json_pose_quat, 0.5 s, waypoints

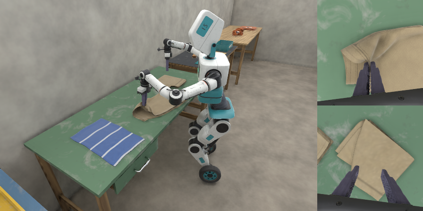R 430 -330 978, 1 0 -100, 9 -100 1, 60. L 560 220 891, 10 -6 -99, -41 -91 1, 5. Base. Camera 254 1509 1681, 12 -84 -52, -99 -13 -2
{"right": {"position": [0.430, -0.330, 0.978], "rotation": [0.003, 0.999, 0.043, 0.003], "gripper": 0.060}, "left": {"position": [0.560, 0.220, 0.891], "rotation": [0.017, 0.976, -0.212, 0.055], "gripper": 0.005}, "base": [0.000, 0.000, 0.000]}

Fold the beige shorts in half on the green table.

{"left": {"position": [0.572, 0.244, 0.868], "rotation": [0.014, 0.976, -0.212, 0.050], "gripper": 0.000}}
